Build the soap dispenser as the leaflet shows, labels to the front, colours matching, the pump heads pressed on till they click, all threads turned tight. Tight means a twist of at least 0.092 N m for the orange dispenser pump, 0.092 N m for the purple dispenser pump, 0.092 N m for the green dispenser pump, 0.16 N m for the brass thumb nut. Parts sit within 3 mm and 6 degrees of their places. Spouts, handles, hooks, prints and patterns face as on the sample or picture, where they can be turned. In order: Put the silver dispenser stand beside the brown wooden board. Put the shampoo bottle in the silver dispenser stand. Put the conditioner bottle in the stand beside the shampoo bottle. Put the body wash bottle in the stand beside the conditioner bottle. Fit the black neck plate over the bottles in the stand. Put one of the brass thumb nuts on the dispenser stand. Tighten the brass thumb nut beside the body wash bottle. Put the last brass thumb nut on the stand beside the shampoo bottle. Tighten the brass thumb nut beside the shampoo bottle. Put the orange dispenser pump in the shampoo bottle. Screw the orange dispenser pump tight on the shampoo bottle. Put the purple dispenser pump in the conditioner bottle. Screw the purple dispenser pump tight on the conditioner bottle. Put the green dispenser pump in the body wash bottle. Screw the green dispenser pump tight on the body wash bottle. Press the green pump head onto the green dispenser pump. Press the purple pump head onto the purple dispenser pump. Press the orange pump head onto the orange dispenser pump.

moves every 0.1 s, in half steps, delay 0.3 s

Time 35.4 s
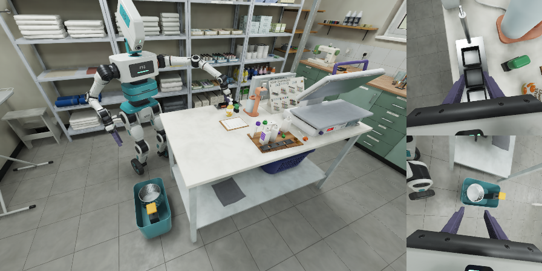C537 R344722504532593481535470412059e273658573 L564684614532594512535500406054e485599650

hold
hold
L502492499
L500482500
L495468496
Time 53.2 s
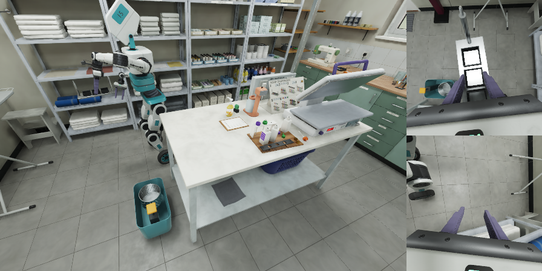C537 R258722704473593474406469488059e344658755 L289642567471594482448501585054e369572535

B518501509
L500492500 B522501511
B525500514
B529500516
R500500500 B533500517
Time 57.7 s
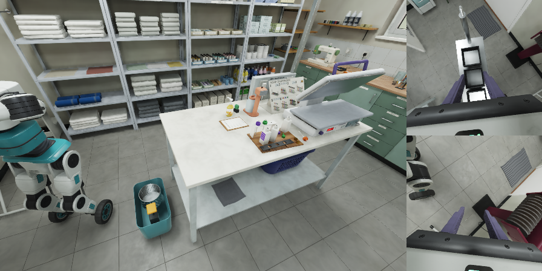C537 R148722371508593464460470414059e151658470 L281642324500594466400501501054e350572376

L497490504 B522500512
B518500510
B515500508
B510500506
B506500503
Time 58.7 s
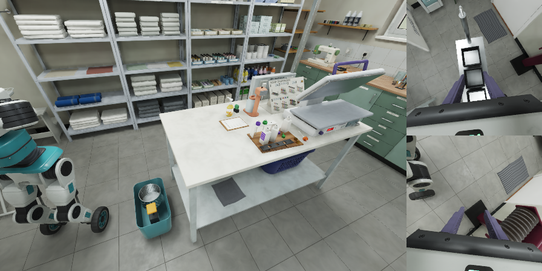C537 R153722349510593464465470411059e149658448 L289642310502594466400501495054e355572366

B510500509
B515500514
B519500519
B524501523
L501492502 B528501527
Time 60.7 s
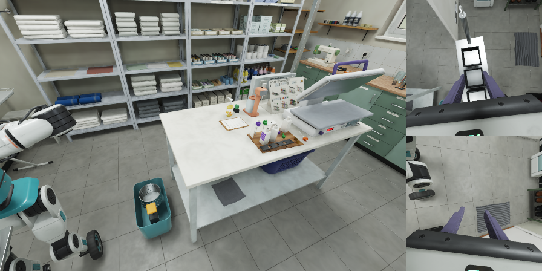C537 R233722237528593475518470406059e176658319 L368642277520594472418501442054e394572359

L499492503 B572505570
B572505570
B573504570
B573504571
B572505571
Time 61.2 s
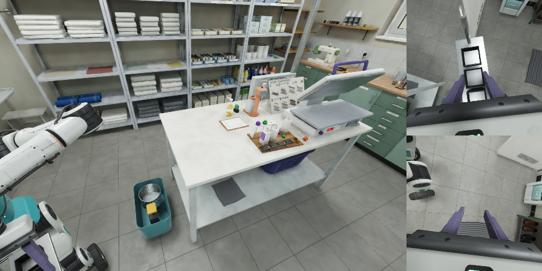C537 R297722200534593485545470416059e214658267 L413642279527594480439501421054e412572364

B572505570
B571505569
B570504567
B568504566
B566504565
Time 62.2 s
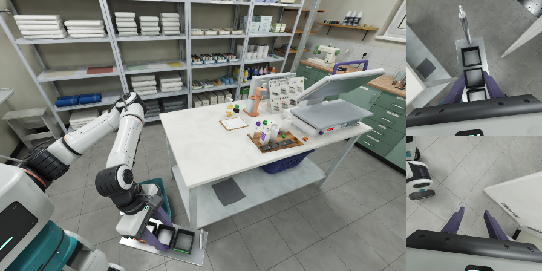C537 R417722186537593503580470448059e319658202 L483643310534594495484501401054e442572387

B551502550
L497490499 B547502546
B544502543
B540502539
B536501535
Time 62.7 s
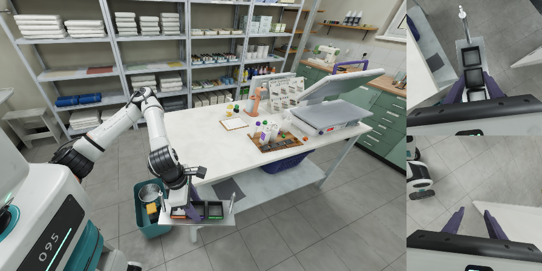C537 R466722197536593510589470465059e366658194 L505643332534594502504501400054e449572398

B532501531
B528501527
B524500523
B519500519
R498500496 L498490496 B514500514
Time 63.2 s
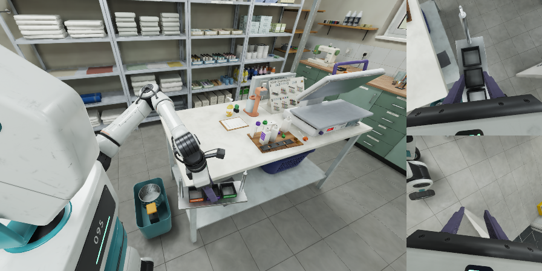C537 R496722210534593514592470477059e397658193 L516642349534594507517501402054e453572407

L498490496 B510500509
B506500505
hold
hold
hold
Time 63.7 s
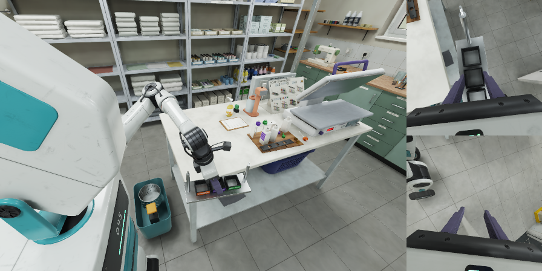C537 R507722215533593516593470481059e409658194 L521643355533594508522501403054e454572410

hold
hold
B503500502
B514500510
B530501521
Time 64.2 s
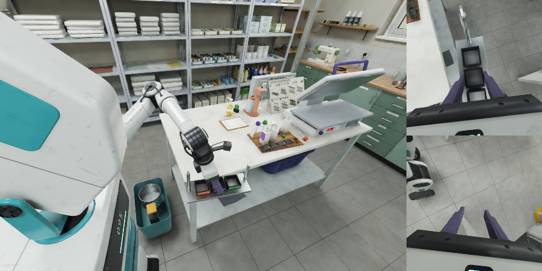C537 R506722215533593516593470481059e409658194 L520642355533594508522501402054e454572410

L504494503 B544501530
B551501534
B551501535
B545502531
B533501523
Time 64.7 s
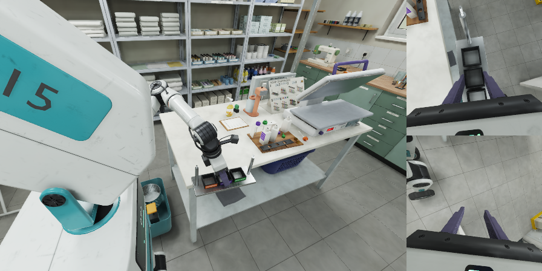C537 R529722227532593519595470489059e434658198 L531642368532594511530501405054e460572418

B517500512
L494488494 B505500501
B505500491
B513500484
B523500477
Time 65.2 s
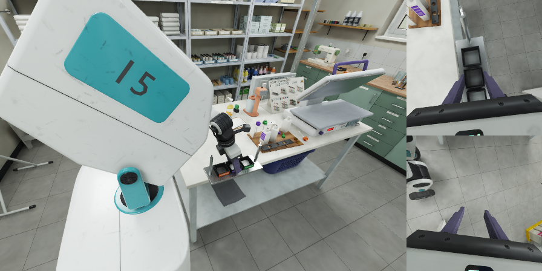C537 R548722240530593521595470496059e455658204 L540643380531594513537501407054e466572424

R502502499 B531499470
L501492497 B538499464
B544498458
B549498452
B554497446
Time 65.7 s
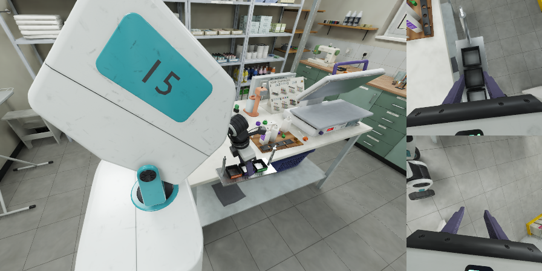C537 R555722234533593518594469485059e458658208 L564642375533594510526501403054e491572427

R499500498 B558497442
B562497438
B565496435
B567496433
B569496432
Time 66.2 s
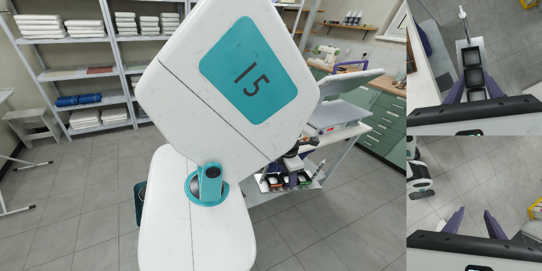C537 R570722222536593510588469465059e469658218 L609642357534594502504501400054e548572424

L498490496 B569495431
B569495431
B568496432
B566496434
B563496437
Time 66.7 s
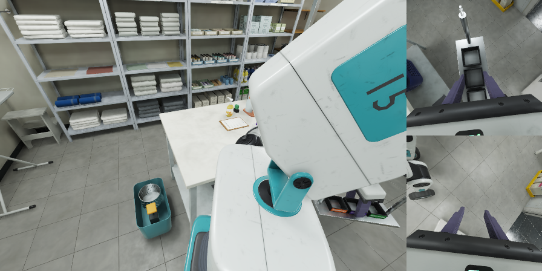C537 R583722203537593500576470442059e485658226 L657643323533594493477501403054e616572404

L496490500 B560496440
B556497444
B551498449
B546498454
B540498460
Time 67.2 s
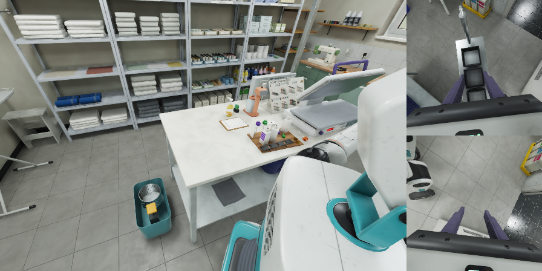C537 R590722186536593492562470427059e500658230 L688643287531594486457501410054e670572371

B533499467
B526500474
R499498503 L496490505 B519500481
B512500488
R500500500 L497490504
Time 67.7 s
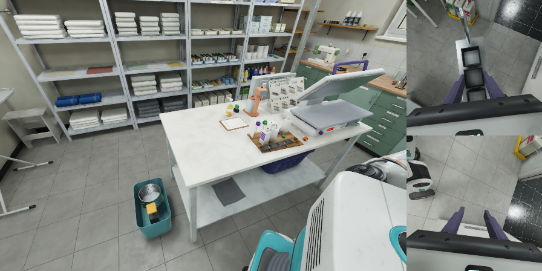C537 R592722173535593487550470419059e510658230 L705643258529594481444501417054e699572345

B501500502
B503500507
B506500512
B509500516
B512500520
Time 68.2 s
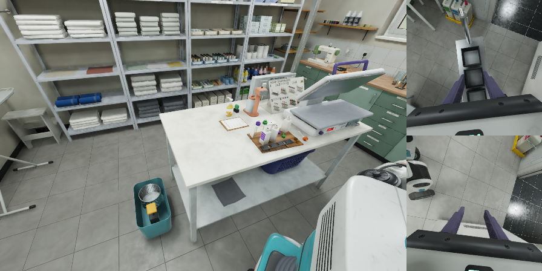C537 R594722172535593486549469419059e513658229 L706642257529594481443501418054e702572342

L496490502 B514501524
B516501529
R501498502 B519500534
B521500538
B523501541
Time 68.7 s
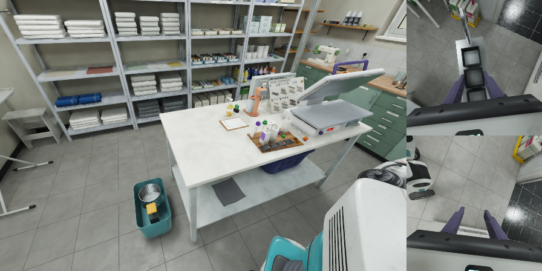C537 R609722169536593489556470423059e523658219 L714642263530594484451501413054e703572349

R500500500 B525501545
L499492503 B527501550
B529502554
B531502557
B532502560
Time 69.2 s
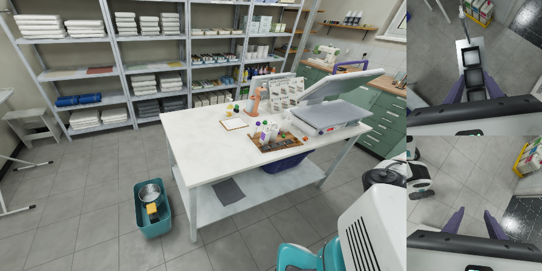C537 R644722168537593496570470435059e547658203 L729642280533594490468501405054e702573360

B534502563
B536502566
B538502568
B539503571
R500500500 B540503574
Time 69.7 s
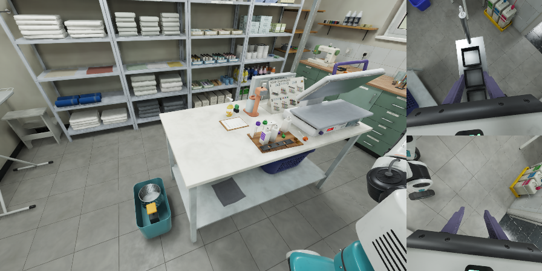C537 R687722176537593505584470454059e584658186 L742643306534594498492501400054e696573377

L496490502 B541503576
B542503578
B543503579
B544503581
B545503582
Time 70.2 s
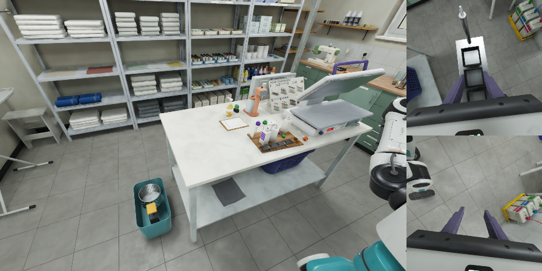C537 R735722200533593516593470480059e632658179 L749642340533594508521501402054e685573394

B545504583
B545504584
R498498501 B546504584
B546503584
B546503584
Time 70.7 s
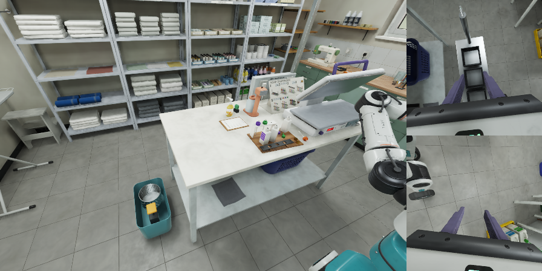C537 R773722236527593525595470508059e686658188 L747642374530594517549501413054e668573409

B546504584
B545504584
B544503583
B544503582
B544503580
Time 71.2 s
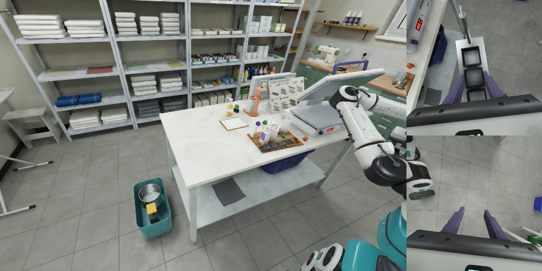C537 R803722293517593533586470541059e735658214 L730643413522594527576501436054e646573417

B543503578
B542503577
B541503575
B539503573
B538503570
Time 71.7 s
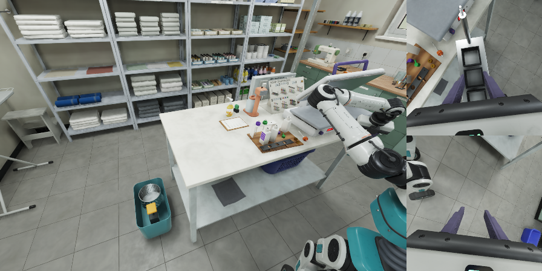C537 R812722343507593536571470563059e771658252 L708642438513594531591501459054e624573418

B537502567
B535502565
B533502562
B532502558
B530501555
